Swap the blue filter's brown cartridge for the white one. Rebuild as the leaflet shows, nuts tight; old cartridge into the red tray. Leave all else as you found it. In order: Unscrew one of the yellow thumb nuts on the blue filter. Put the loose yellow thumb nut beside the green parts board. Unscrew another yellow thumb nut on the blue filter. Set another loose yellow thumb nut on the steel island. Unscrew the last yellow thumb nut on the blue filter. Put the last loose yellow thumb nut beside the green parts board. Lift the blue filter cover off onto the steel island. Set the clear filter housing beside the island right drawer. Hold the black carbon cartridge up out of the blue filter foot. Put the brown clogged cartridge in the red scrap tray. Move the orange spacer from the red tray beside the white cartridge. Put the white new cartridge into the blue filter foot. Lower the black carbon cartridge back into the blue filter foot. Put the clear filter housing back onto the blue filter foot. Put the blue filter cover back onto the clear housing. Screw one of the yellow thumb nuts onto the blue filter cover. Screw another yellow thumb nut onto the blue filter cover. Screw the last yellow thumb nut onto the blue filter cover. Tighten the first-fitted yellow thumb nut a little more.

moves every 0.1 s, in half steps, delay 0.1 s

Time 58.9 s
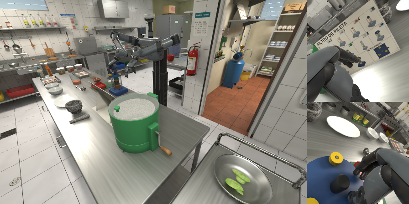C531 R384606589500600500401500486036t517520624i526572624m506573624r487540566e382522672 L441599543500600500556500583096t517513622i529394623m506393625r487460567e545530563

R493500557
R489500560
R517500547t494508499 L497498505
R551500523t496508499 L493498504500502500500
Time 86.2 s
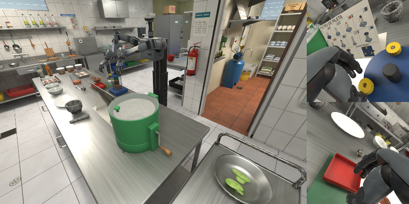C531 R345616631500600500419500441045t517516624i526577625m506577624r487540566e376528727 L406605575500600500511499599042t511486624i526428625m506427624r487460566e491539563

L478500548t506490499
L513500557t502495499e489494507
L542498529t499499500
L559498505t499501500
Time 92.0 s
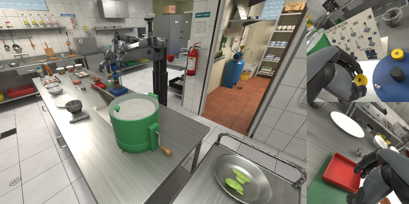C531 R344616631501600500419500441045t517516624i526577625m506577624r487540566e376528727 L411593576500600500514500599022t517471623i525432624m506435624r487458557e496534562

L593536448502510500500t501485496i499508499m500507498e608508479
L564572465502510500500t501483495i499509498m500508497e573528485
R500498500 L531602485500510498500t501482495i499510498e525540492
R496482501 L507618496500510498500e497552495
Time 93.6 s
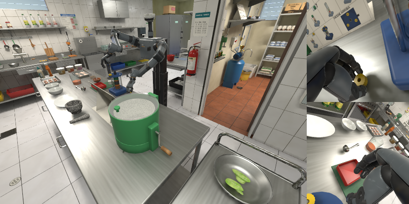C531 R371592586500600500404500527045t517516624i526577625m506577624r487540566e384519671 L428659566500600500533500594022t517471623i525432625m506434624r486457557e509564559

R551504418500542500500
R534510445499532502500 Lt501485496i500507498
R514516472499522502500 Lt502483495i499508498m500507497
R502514489 Lt502481495i499509498m500508497
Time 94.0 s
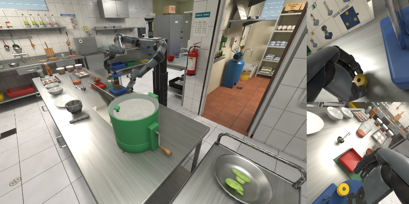C531 R382593571500600500415500553045t517516624i526577625m506577624r487540566e400528648 L428660566499600500533500594021t517472623i525432624m506435624r486457557e508565559

R498506499500502500500
R498500500500500500500
hold
hold
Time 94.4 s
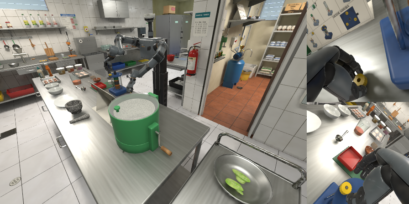C531 R382594571500600500417500556045t517516624i526577625m506577624r487540566e402531646 L428660566500600500533501594021t517471623i525432624m506435623r486457557e509565559

hold
R497500497
hold
hold
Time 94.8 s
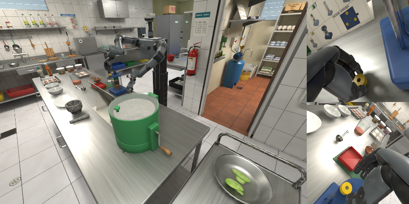C531 R382594571500600500417500556045t517516624i526577625m506577624r487540566e402531646 L428660566500600500533500594021t517471623i525432624m506435623r486457557e508565559

hold
R498518500t500503500i500499500m500499500
R498534500t500510499i500496500m500496500r500500499
R498540499t500504500i500499500m500499500r500500501
R498540499t501510498i500495499m500495499r500500499
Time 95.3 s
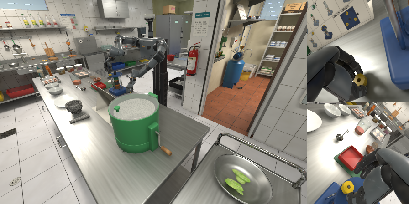C531 R381599571500600500417500556037t517522623i526575625m506575624r487540566e402534645 L428660566500600500533500594021t517471623i525432624m506435623r486457557e508565559

R498536499t500496500i500501500m500501500r500500501
R498528500i500501500
R500516500m500502501
hold
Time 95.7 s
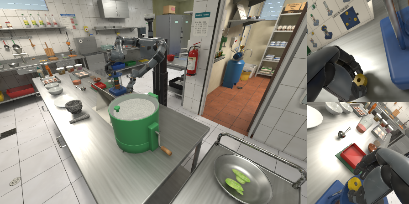C531 R381605571500600500417500556037t517521623i526574624m506575624r487540567e402537645 L428660566500600500533500594021t517471623i525432624m506435623r486457557e508565559

R500502498
hold
Rt500503500i500498500m500497499
Rt500505500i500496500m500495499
R498502499i500496500m500495500
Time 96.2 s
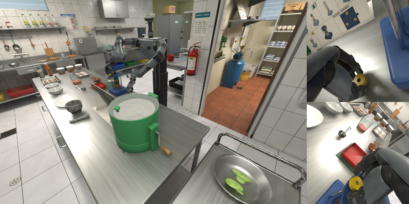C531 R381606571500600500417500556037t517520623i526574624m506574624r487540567e402537645 L428660566500600500533500594021t517471623i525432624m506435623r486457557e508565559

Rt500504500i500496500m500496500
Ri500496500m500496500
Rt500503500i500496500m500496500
R498500500500498500500t500503500i500496500m500496500
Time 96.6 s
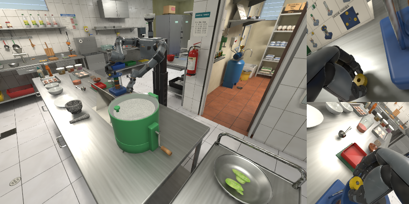C531 R381606571500600500417500556027t517525623i526569624m506568624r487540567e402537645 L428660566500600500533500594021t517471623i525432624m506435623r486457557e509565559

R500500500500488500500t500503500i500496500m500501500e492486510
R500500500500472500500t500499500i500496500
R500500500500452500500t500506499i500498499m500496499r500500499
R498502499500434498500t501512497i500494498m500492498r500500497e460464542
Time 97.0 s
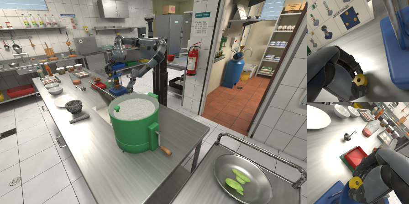C531 R381606571500600500407500537025t517526623i525566625m506567624r487540567e398533649 L428660566500600500533500594021t517471623i525432624m506435623r486457557e508565559

R498500499500422498500m500493498
R498500500498416499500t501513497i500494499r500500497
R498500500498422499500t501515496i499493498m500493498r500500497
R498500500500436500500t501517495i499492498m500492497r500500497e468484548
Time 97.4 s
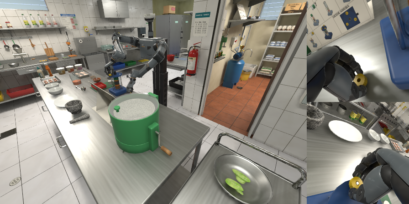C531 R381606571500600500402500478022t517527623i525566624m506566624r487540563e388527661 L428660566500600500533500594021t517471623i525432625m506435623r486457557e509565559

R498500499500464500500t501519495m500491497r500500497
Ri499491498r500500497
hold
Rt501518494i499491497r500501498
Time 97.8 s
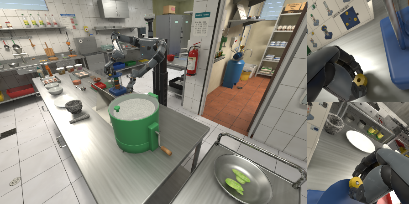C531 R381606571500600500407500463021t517528623i525565625m506566624r487540559e386526664 L428660566500600500533500594021t517471623i525432625m506435623r486457557e509565559

Rt501514496i500493498m500493498 Lt502486496i500507498m500505498
R498500499t500505499i500498499m500498499r500500501 L500504500t501495499i500502500m500502500
R498498499t500499500i500501500m500501500 L500502500t500501500i500499500m500499500
R498498499500498500500i500502500m500502500 Lt500501500i500499500m500499500
R498498499500506500500t500499500i500502500m500502500 Lt500502500i500498500m500498500
R498500500500540500500t500499500i500503500m500503500 Lt500502500i500498500m500498500
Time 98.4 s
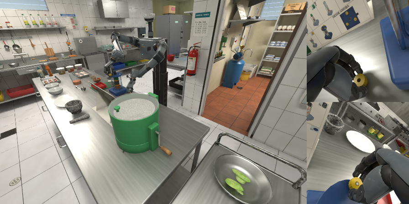C531 R381606571500600500407500463026t517525624i525567624m506567624r487541559e386526664 L428660566500600500533500594025t517473623i526431625m506433624r486457557e509565559

R500500500500576500500t500496500i501506500m500505500r500500501e538514444 L500498500t500506500i501494500m500494500r500501502
R501500498500592500500r500499504 L500482500t500509500i501492500m500491500r500501505
R503500493502590501500t500497499m500503500r500500505 L501464498i500495500r500502506
R497504480502558501500t500499500r500500505 L503444493500502500500m500496501r500502506
